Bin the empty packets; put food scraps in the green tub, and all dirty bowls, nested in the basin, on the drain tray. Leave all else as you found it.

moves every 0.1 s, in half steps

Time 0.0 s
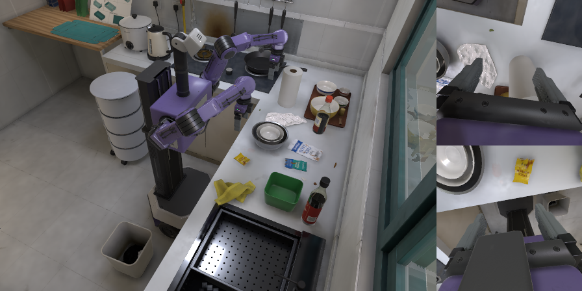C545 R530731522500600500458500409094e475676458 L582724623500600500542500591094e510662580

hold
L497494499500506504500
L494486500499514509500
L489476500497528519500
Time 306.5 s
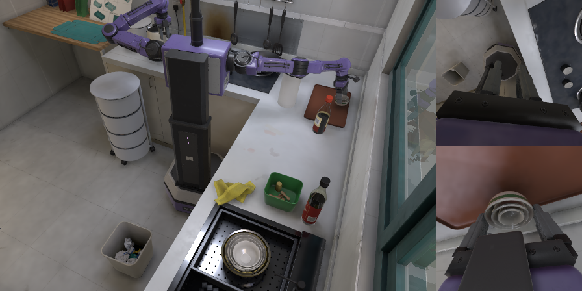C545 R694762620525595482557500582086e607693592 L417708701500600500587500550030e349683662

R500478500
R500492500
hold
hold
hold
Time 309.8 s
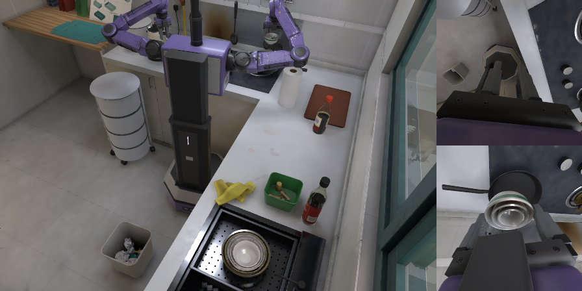C545 R583696685504595531401500510086e606681597 L417708701500600500587500550030e349683662

R496498501
hold
hold
hold
R500498500 B500500496
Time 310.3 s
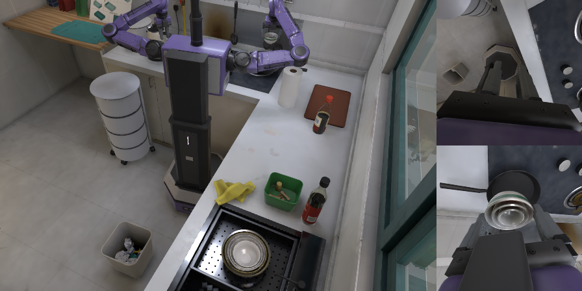C545 R582695686503595531400501508086e606680598 L417708701500600500587500550030e349683662

B500500490
B500500481
B500500473
R501500497501500502500 L502500499 B500500465
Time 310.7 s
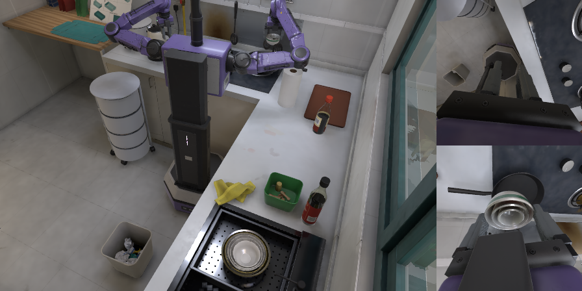C545 R586695680505595531401501513086e606680592 L422708703500600500589500546030e352683668

B500500459
R501498497 B500500452
B500500446
B500500440
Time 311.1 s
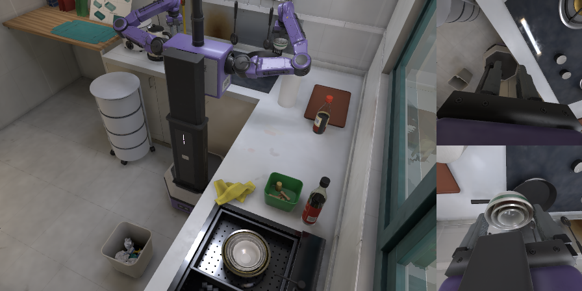C545 R596695664508595530404500526086e603681573 L436708709500600500594500533030e362683683

L502498499 B500500435
R501500497 B500500430
B500500425
L500500500 B500500421
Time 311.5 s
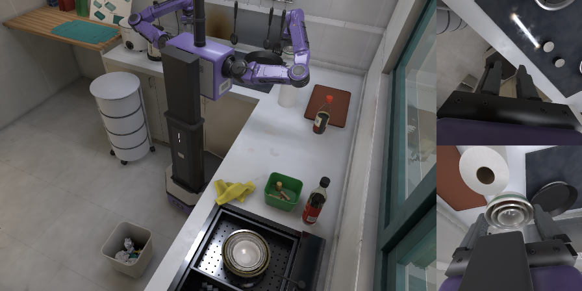C545 R605695641513595528410500543086e595681547 L456708713500600500599500516030e381683703

B500500418
L500500500 B500500416
B500500414
B500500413
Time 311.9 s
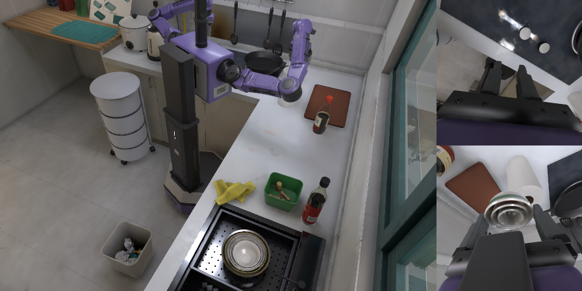C545 R611695603520595524424500565086e578681518 L487708713500600500599500489030e408683722

B500500413
B500500413
B500500414
B500500416
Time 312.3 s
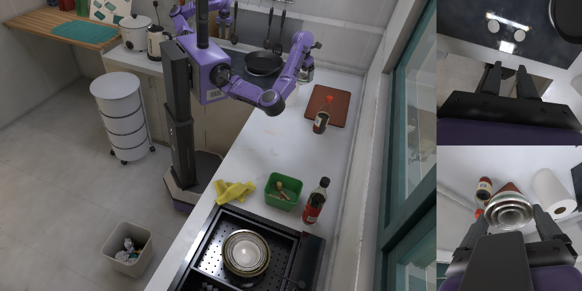C545 R607695568525595518443500582086e554681494 L514708705500600500593500465030e441683733

B500500418
B500500421
B500500425
R498498501 B500500431
